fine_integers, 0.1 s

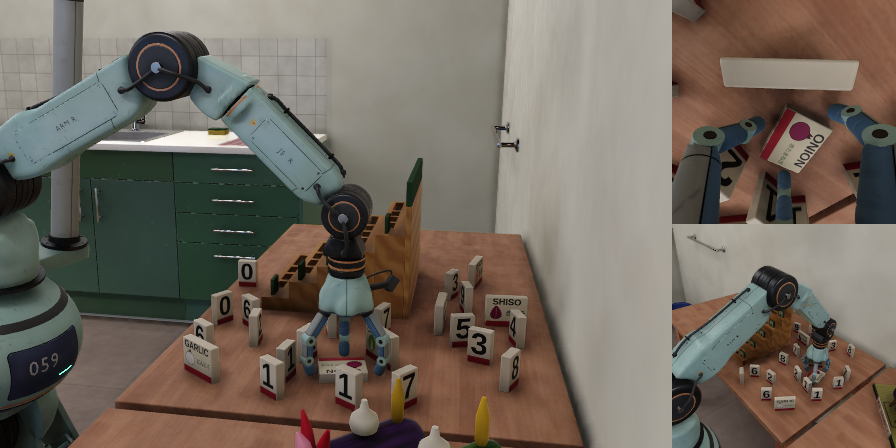R 536 179 843, -3 4 -100, 44 -90 -5, 90, tips 0 -32 147, 54 31 147, -56 33 146. Base. Camera 975 -801 1333, -41 88 -24, 91 42 0
53644,17944,84323,-30168,-6918,292,8994,0,-3243,14691,5383,3106,14661,-5551,3251,14641,0,0,0

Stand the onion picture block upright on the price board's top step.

53621,17969,84425,-29934,-6863,505,8927,0,-3272,14678,5344,3067,14683,-5589,3272,14632,0,0,0
